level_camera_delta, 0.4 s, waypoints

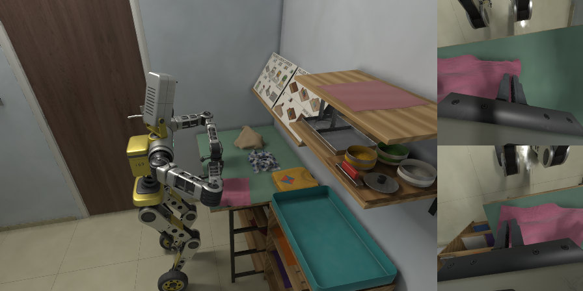R -64 1005 1059, 0 100 0, -21 0 98, 7. L -58 1004 1243, 0 100 0, 21 0 98, 6. Base. Camera 1826, -3 53 85, 100 5 0

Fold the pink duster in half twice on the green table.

R500527499500485500502 L505527499500507500502 B500500500
